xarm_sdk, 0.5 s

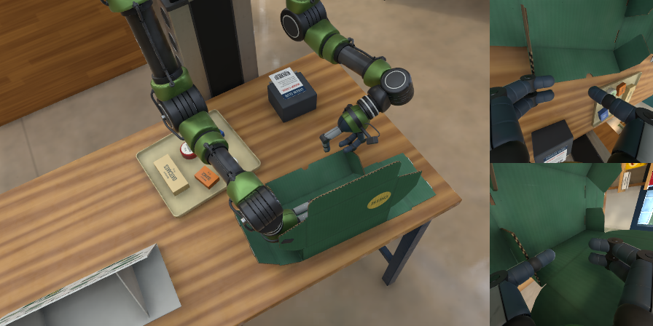R 554 -46 100, 5 77 -64, 2 64 77, 45, tips 0 -31 130, 12 31 131, -12 31 131. L 400 119 103, -2 -47 -88, -5 -88 47, 45, tips 0 32 130, 12 -30 131, -12 -31 131. Base. Camera 940 -318 1141, -51 17 -84, 46 88 -10
right.set_servo_cartesian([554.2, -45.9, 99.7, 129.4, 0.9, 177.1])
right.set_gripper_position(303)
right.move_thumb(0.0, -31.2, 129.5)
right.move_index(11.5, 30.9, 130.6)
right.move_middle(-11.5, 30.9, 130.6)
left.set_servo_cartesian([400.4, 119.2, 102.8, 152.1, -0.2, -2.9])
left.set_gripper_position(305)
left.move_thumb(0.0, 31.8, 129.5)
left.move_index(11.5, -30.3, 130.6)
left.move_middle(-11.5, -30.9, 130.6)
base.move(0.0, 0.0, 0.0)

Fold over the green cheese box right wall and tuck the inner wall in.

right.set_servo_cartesian([552.2, -45.4, 90.9, 127.9, 0.2, 176.9])
right.set_gripper_position(380)
right.move_thumb(0.0, -42.4, 132.3)
right.move_index(11.5, 30.9, 130.5)
right.move_middle(-11.5, 30.9, 130.5)
left.set_servo_cartesian([461.9, 117.4, 95.7, 152.1, -0.1, -3.1])
left.move_thumb(0.0, 31.7, 129.5)
left.move_index(11.5, -30.7, 131.0)
left.move_middle(-11.5, -30.7, 130.8)
base.move(0.1, -0.1, 0.0)
